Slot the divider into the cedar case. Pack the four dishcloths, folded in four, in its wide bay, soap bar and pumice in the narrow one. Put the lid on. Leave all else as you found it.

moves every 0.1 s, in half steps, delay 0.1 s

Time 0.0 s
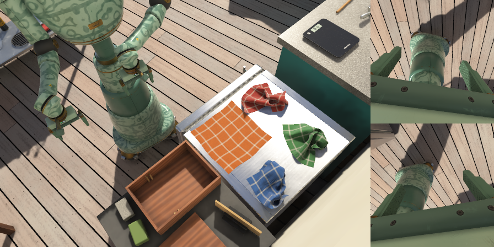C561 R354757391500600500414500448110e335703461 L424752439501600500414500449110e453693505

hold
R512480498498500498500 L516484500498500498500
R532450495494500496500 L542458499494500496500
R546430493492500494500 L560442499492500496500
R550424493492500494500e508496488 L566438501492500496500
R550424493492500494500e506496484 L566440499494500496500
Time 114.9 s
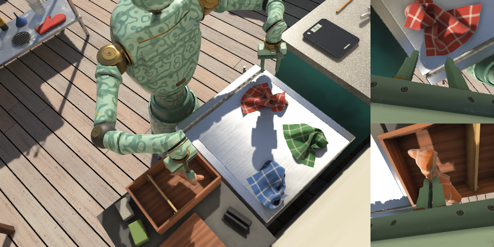C561 R471753343500600500422500437004e405717364 L567757455504598481401506509050e574729532

hold
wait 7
R484488488
R468476477
R461472471
R463474471e482492500
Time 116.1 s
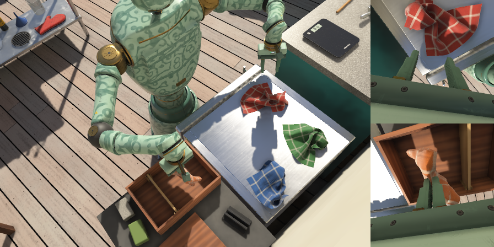C561 R467750340500600500422500437004e402716364 L567757455504598481401506509050e574729532

R463474471
R463476469
R459486467498500502500
R455498467496500504500
R453504465496500504500
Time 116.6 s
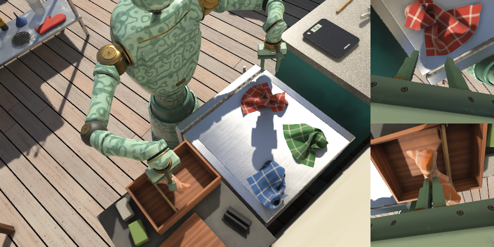C561 R456745331499600499422499437004e397713364 L567757455504598481401506509050e574729532

R455504463496500504500
R455502463496500506500
R457506467494500506500
R472522479494500506500e492522504
R486540490494500506500
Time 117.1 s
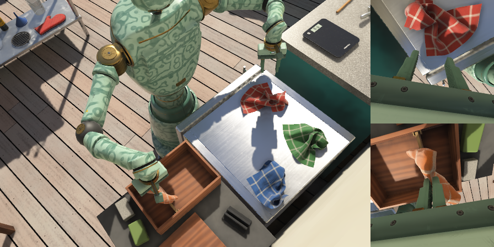C561 R445747322495600495423493437004e393714365 L567757455504598481401506509050e574729532

R496550496494500508500
R500550500492500508500
R508540510490500510500
R520530518490500510500
R526524523490500512500
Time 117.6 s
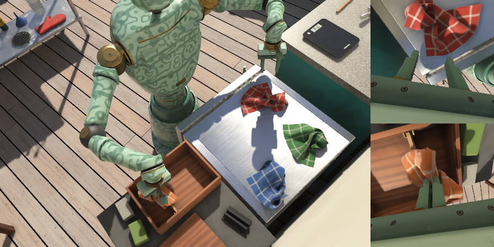C561 R444758322487599490424484438004e393721366 L567757455504598481401506509050e574729532

R526524523490500512500
R528522523490500512500
R530518525490500512500
R531516527490500512500
R531516527490500512500
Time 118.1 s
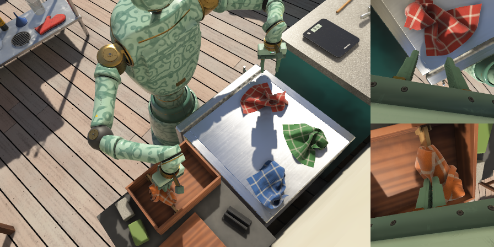C561 R453765328475595480427468440004e399723365 L567757455504598481401506509050e574729532

R528520525
R526524523498500502500
R526526521
R524522522
R514514514
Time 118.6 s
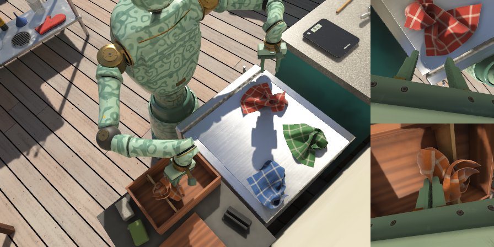C561 R461771335471593476428463441004e406725365 L567757455504598481401506509050e574729532

hold
hold
hold
hold
hold
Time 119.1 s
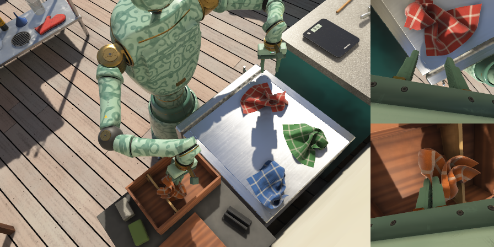C561 R462772336471593477428463441004e408726366 L567757455504598481401506509050e574729532

hold
R500462504506500494500e492486496 L496498498496510504500
R500428506510502486500 L494498496492520508500
R500412506514502484500 L494498498492522508500
R500412506514500484500e482436492 L494498498492522508500
R500412506514500484500 L494498496492524508500
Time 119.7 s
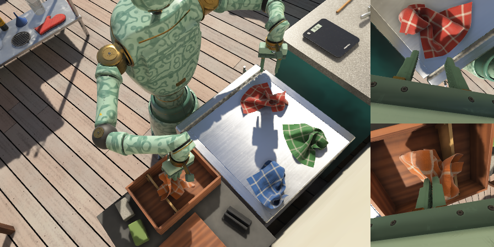C561 R462758337480597484425475439004e405719364 L566757454496597476402502522050e573730534

R502418510514500484500 L494500494490524508500
R523448530510500488500 L494502492490520508500
R545478553504500490500 L496504490490518506500
R555494563502500492500 L500504488490518506500
R555496565502500492500 L500504488490518506500
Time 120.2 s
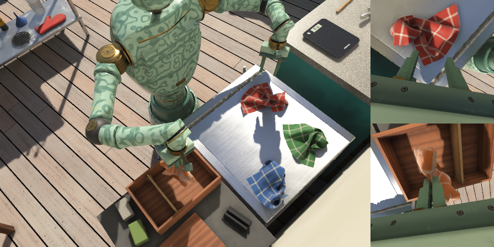C561 R469744345492599491423489438004e404708364 L565758452484594470409498541050e572734535

R555496565502500490500e534502501 L498502488488518506500
R555494565502500490500e536506501 L496504488488518506500
R555494565502500490500 L498504488490518506500
R555496563502500492500 L498504486490518508500
R555494563502498492500 L500502488488518508500
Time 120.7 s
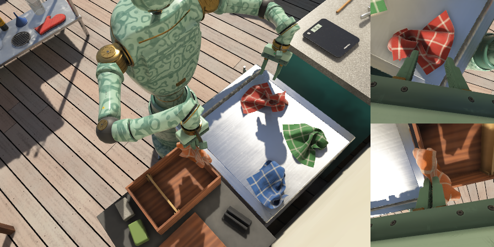C561 R484743362500600492422495438004e413708364 L564759448473590465417497556050e570739533

R555496563502498490500 L498504488488518506500e492524486
R553508559 L496504488490516506500e492524482
R551522551 L498506484490514506500
R551528549e552520515 L498506484490512506500
R549528549e552522517 L498506484490512506500
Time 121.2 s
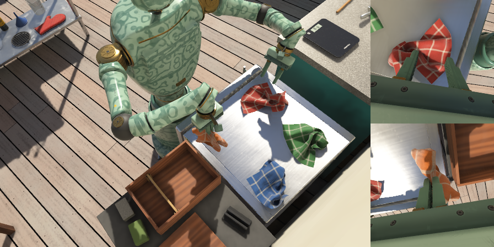C561 R499746377505600493422499437004e426708366 L564760444461584462427498569050e568744529

R549528549e552520519 L498504484490512506500
R549528549e550518521 L498504484492512506500
R549528549e552518525 L498504484492512506500
R545524545e546516525 L498504486490510506500
R529516529e530512517 L498502492494506504500
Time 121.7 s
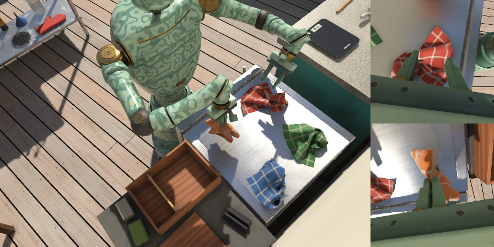C561 R512753390505600493422499437004e441713372 L564762440452578460436499577050e567748524

L498500498498502502500
hold
hold
hold
hold
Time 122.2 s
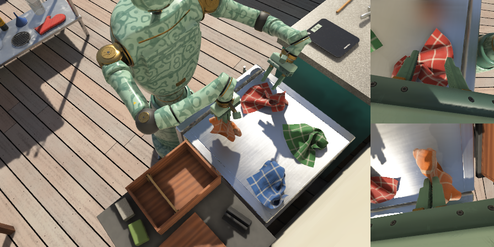C561 R514755393505600493422500437004e444714374 L563762439450576459437500578050e566749523

hold
hold
hold
hold
hold
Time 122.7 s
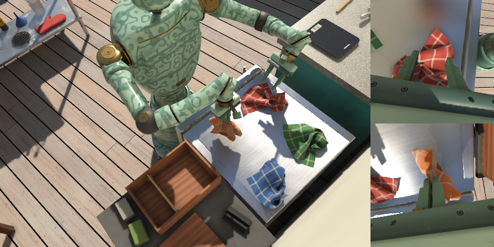C561 R514755393505600493422500437004e444714374 L563762439450576459437500578050e566749523

hold
hold
hold
hold
hold
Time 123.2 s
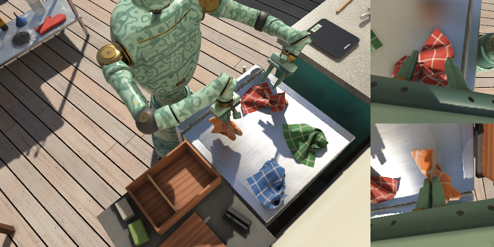C561 R514755393505600493422500437004e444714374 L563762439450576459437500578050e566749523

hold
hold
hold
hold
hold
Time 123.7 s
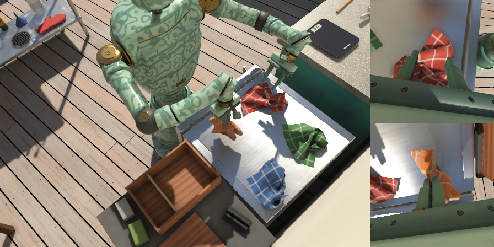C561 R514755393505600493422500437004e444714374 L563762439450576459437500578050e566749523

hold
hold
hold
hold
hold
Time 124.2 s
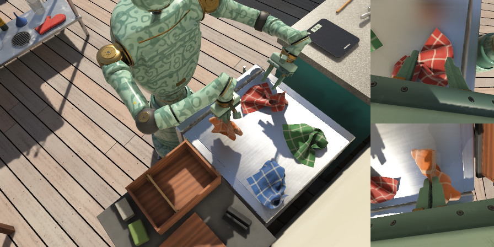C561 R514755393505600493422500437004e444714374 L563762439450576459437500578050e566749523

hold
hold
hold
hold
hold
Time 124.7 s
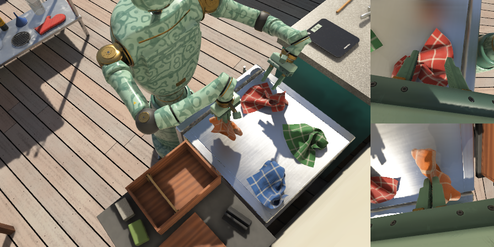C561 R514755393505600493422500437004e444714374 L563762439450576459437500578050e566749523

hold
R498494502500484500500 L496496498
R496492504498470502500 L494496496498500502497
R496490504498464502500 L494494494496500504500
R498490504498462502500 L494494494496500504500
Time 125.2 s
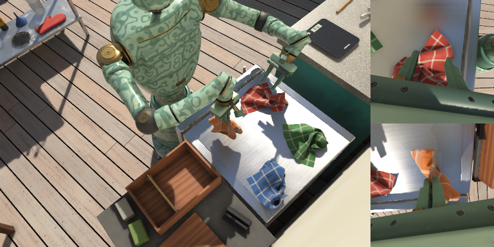C561 R514754393505600493432498427004e444714374 L563762439449576459437500578047e566749523

R496490504498462502500 L494494492498500504500
R496490504498462502500e502510502 L494496492498500502500
R496490504498460502500e502512502 L494496494498500502500
R496492506498462502500e502508502 L494494494496500504500
R496492504496462502500e502504502 L494494494496500504497
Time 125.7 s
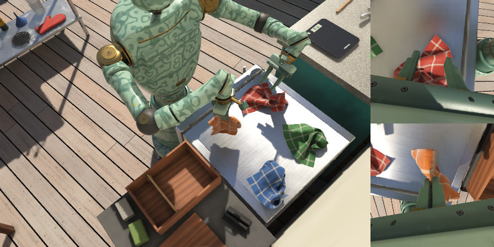C561 R513751394506600494463496407004e445716374 L561761437447573457437500578047e566750522

R496490504496462504500e504508504 L494496494
R496490504498462504500e502504502 L494496494498500502500
R496492504498462502500e502504502 L494494494496500504500
R496490504498462502500e502504502 L494494494
R496490506498462502500 L494494494498500504500
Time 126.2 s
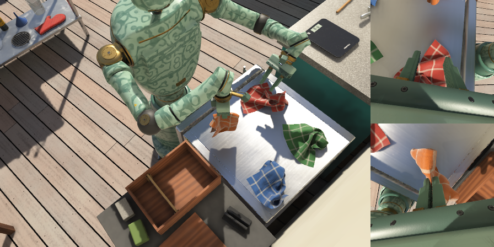C561 R513749395506600493497493400004e445717375 L560760435445570455437500578044e565751520

R496490504498462502500e500492498 L494494494498500504500
R496490504496462502500e500488498 L494496494496500502497
R496490504496462504500e500488498 L494496494496500502500
R496492504498462504500e498486498 L494494494498500504500
R496492504498462502500 L494494494498500504500
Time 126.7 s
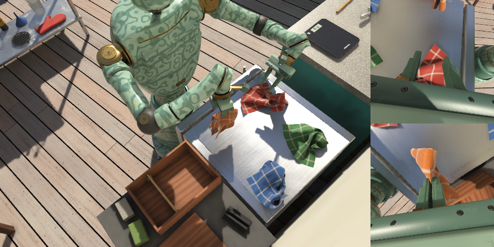C561 R512747396505600493532491406004e445716375 L559759433443567453437500578041e565752519

R496490504498462502500 L494494492496500502500
R496490504498462502500e500492498 L494496494496500502500
R496490504498462502500e498488498 L494496494498500504497
R496492504498462502500e498490498 L492496492498500504500
R496492504498464502500e498488498 L490496490
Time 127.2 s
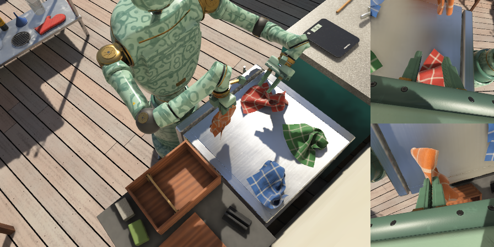C561 R511745397506600493564491423004e445714374 L557757431440564452437500578038e564753518

R496492504498464504500 L490496490498500502500
R496492504498462504500 L490496490496500504500
R496494506498462502500e498494498 L490498490496500504500
R494494506498462502500 L488498490498498504497
R494492504498462502500 L488496488498500504497
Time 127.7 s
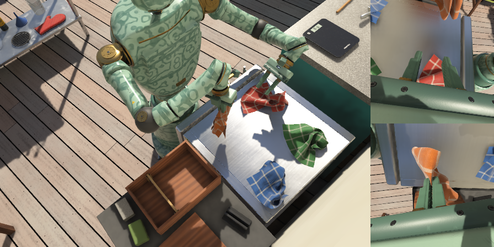C561 R510743398506600493586492450004e445712374 L555757428439561450437500578038e563754516

R496492504498462502500 L488496490496500504500
R496492506498464502500e500490500 L490496490
R496492506496464502500e496480498 L490496490498500502500
R496492504496462502500 L490496490498500504500
R496494504498462502500 L488498490496500504500
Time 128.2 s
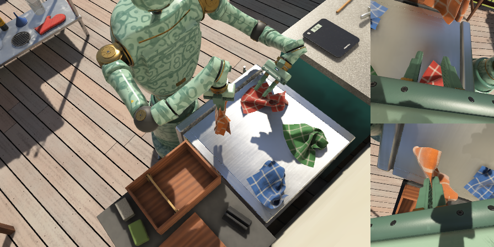C561 R509741399506600493598493483004e444710374 L552756425437558449437500578035e562756514

R496494504498462504500e498494498 L490498490
R496494506498462504500 L490496490496500502497
R496492506498462502500e500492500 L488496490496500504500
R496492506498462502500e496488498 L488496490
R494492504498464502500e496490498 L490496490498500502500
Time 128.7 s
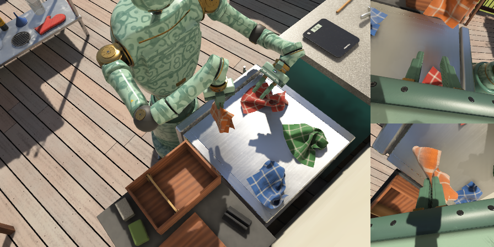C561 R509740400506600493599495515004e444708374 L549756422435555447437500578032e560758512

R494492504498464502500 L490498488498500504500
R496492504498462502500e500494500 L490498488496500504500
R496494504498462502500e500492500 L490496490496500502497
R496492504498464502500 L490496492498500502500
R496492506498466502500e498488500 L490496490498500504500
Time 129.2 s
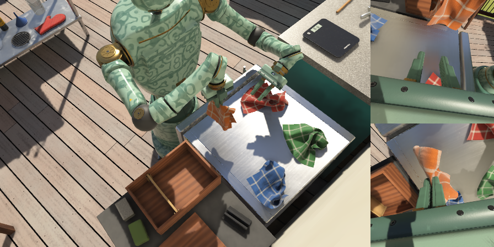C561 R507738401506600493586498551004e444706373 L546755419434552446437500578029e559759509

R498496504498478502500e498486500 L492498494
hold
hold
hold
hold
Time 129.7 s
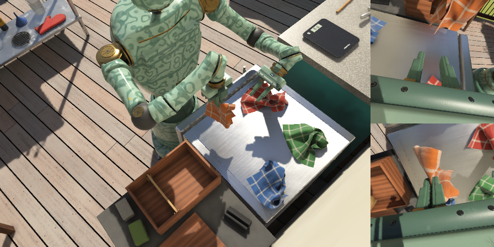C561 R507737401506600493579500561004e443705373 L545755418433550446437500578029e558760508

hold
hold
hold
hold
hold
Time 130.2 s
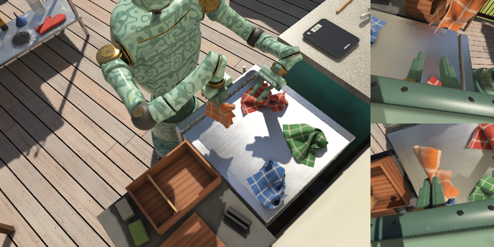C561 R507737401506600493579500561004e443705373 L545755418433550446437500578029e558760508

R498498502500498500500
hold
hold
hold
hold
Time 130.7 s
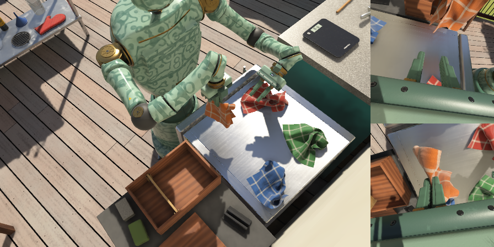C561 R507737402506600493579500562004e443705373 L545755418433550446437500578029e558760508

hold
hold
hold
L482502482500508500500
L463504465500516500503
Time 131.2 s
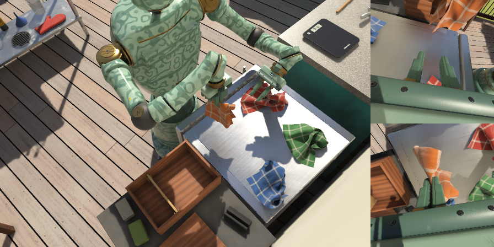C561 R507737402506600493579500562004e443705373 L545755418432550446437500578029e558760508

L455504457500520500500
L455506459500522500500e485496436
L457506459498522500500
L457504459498520500500
L457504459500520498500
